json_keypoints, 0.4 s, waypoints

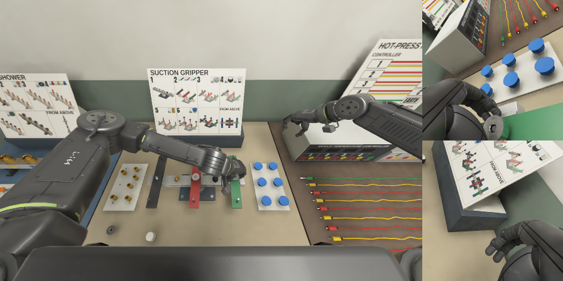R 509 -327 222, 0 0 -100, 77 64 0, 40, tips 13 13 105, 20 65 106, 5 65 105, -9 34 55, -18 33 50. L 354 -95 118, -1 1 -100, -43 90 2, 30, tips 13 -19 104, 20 -61 105, 5 -62 105, -8 -34 54, -18 -33 49. Base. Head 0 52. Camera 129 -1 649, 61 0 -79, 0 -100 0
{"right": {"points": [509.5, -327.9, 341.9, 486.1, -346.7, 221.9, 531.9, -308.2, 221.8], "thumb": [12.6, 12.8, 104.5], "index": [20.1, 65.5, 105.5], "middle": [5.5, 65.0, 104.9], "ring": [-8.5, 34.2, 55.4], "little": [-17.7, 33.3, 49.9]}, "left": {"points": [355.6, -96.5, 237.5, 343.3, -72.4, 117.9, 364.9, -117.4, 117.1], "thumb": [13.0, -18.8, 104.4], "index": [20.3, -61.0, 105.4], "middle": [5.2, -61.7, 105.3], "ring": [-8.1, -33.8, 54.0], "little": [-17.7, -32.9, 48.5]}, "base": [0.0, 0.0, 0.000], "head": [-0.002, 0.909]}

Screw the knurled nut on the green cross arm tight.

{"right": {"points": [508.8, -328.3, 341.4, 486.1, -347.8, 221.4, 531.4, -308.6, 221.4], "index": [20.1, 65.6, 105.5], "middle": [5.4, 65.1, 104.9], "ring": [-8.6, 34.4, 55.5], "little": [-17.4, 33.3, 50.1]}, "left": {"points": [356.4, -96.4, 238.8, 348.2, -84.5, 118.8, 365.5, -107.4, 118.8], "thumb": [14.3, -36.7, 99.7], "index": [19.0, -52.6, 104.0], "middle": [5.3, -53.4, 103.2], "ring": [-8.1, -34.1, 51.3], "little": [-17.3, -32.9, 46.7]}, "base": [-0.3, -0.4, 0.000], "head": [0.001, 0.907]}
